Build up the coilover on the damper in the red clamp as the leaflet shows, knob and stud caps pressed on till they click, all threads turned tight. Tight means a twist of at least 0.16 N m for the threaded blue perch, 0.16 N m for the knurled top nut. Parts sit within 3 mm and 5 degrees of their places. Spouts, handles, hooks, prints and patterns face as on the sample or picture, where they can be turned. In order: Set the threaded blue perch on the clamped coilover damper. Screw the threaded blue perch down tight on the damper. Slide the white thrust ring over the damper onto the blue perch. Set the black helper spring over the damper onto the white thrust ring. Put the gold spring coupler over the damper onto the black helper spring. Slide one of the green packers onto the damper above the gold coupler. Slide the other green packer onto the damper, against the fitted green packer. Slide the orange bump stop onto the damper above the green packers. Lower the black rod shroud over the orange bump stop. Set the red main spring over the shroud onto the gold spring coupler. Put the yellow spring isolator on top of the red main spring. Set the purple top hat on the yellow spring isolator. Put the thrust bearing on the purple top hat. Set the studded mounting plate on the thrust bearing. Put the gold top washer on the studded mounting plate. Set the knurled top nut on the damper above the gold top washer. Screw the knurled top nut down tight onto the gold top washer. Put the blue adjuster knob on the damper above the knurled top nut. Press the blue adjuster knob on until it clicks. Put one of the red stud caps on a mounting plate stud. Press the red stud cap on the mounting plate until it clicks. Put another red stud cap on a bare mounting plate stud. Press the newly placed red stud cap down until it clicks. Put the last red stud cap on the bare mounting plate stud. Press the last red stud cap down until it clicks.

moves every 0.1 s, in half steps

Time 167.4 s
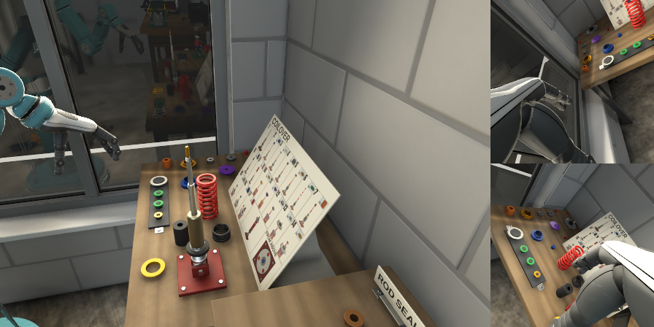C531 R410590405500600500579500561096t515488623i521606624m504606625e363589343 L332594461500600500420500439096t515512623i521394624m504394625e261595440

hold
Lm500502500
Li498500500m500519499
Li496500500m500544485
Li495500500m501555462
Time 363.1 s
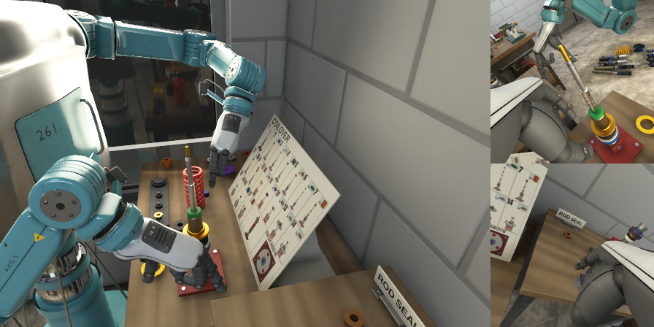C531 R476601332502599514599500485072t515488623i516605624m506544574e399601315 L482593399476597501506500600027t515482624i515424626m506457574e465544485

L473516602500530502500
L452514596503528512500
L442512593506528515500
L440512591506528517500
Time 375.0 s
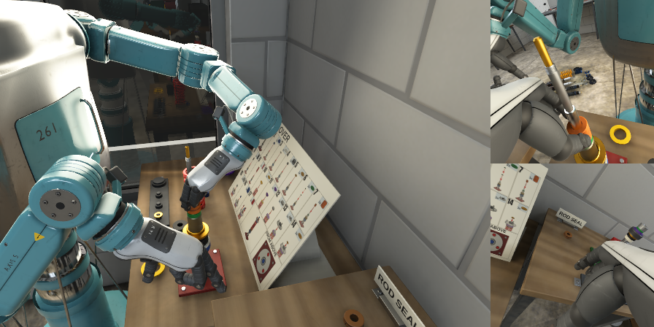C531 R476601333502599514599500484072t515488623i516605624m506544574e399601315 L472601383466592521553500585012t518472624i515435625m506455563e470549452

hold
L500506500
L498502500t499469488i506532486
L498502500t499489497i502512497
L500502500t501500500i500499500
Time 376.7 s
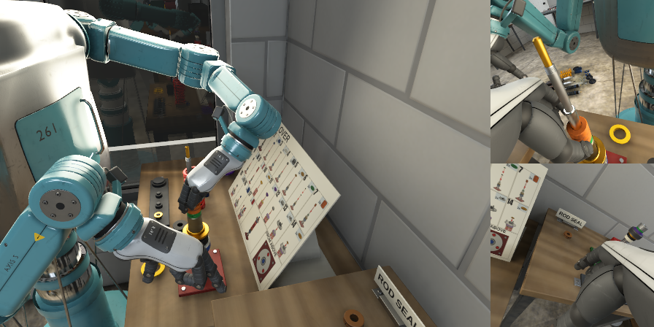C531 R476601332502599514599500484072t515488623i516605624m506544574e399601315 L472601383466592521553500585023t516480624i515427625m506457573e470549452

hold
hold
hold
hold
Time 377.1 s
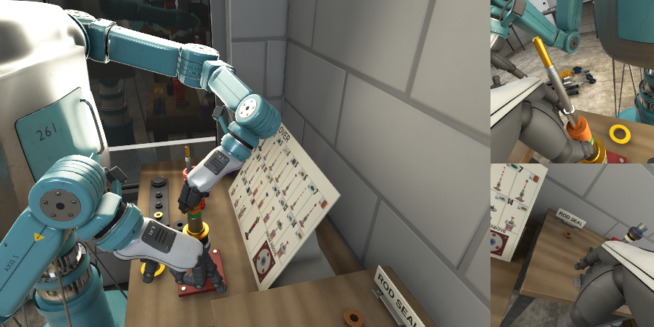C531 R476601332502599514599500484072t515488623i516605624m506544574e399601315 L472601383466592521553500585023t516480624i515427625m506457573e470549452

hold
hold
hold
hold
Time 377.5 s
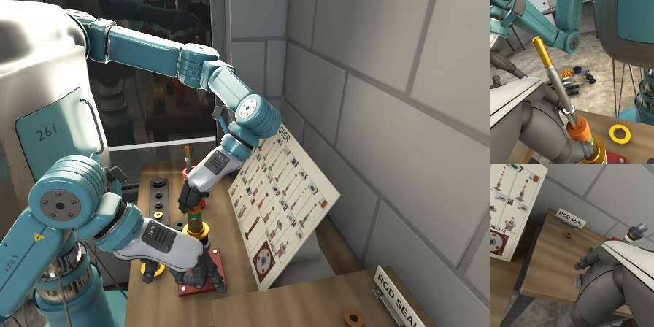C531 R476601332502599514599500484072t515488623i516605624m506544574e399601315 L472601383466592521553500585023t516480624i515427625m506457573e470549452

hold
hold
hold
hold
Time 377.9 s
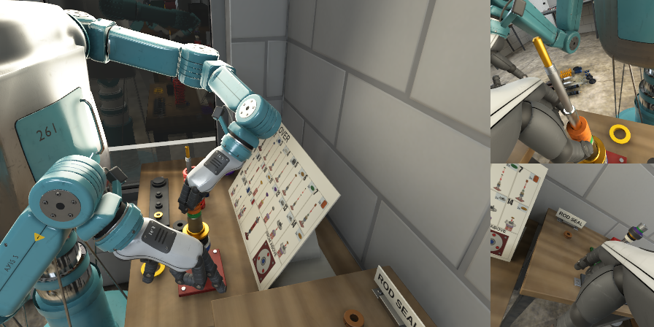C531 R476601332502599514599500484072t515488623i516605624m506544574e399601315 L472601383466592521553500585023t516480624i515427625m506457573e470549452

hold
hold
hold
hold
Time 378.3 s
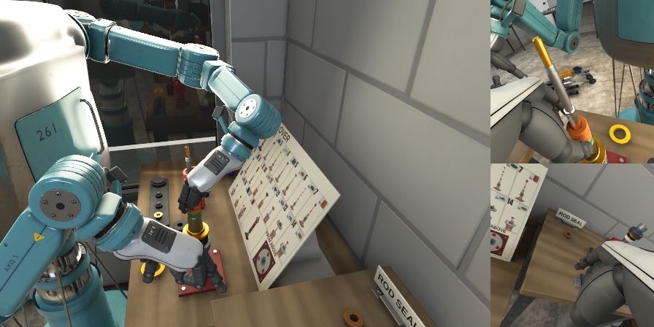C531 R476601332502599514599500484072t515488623i516605624m506544574e399601315 L472601383466592521553500585023t516480624i515427625m506457573e470549452

hold
hold
hold
hold
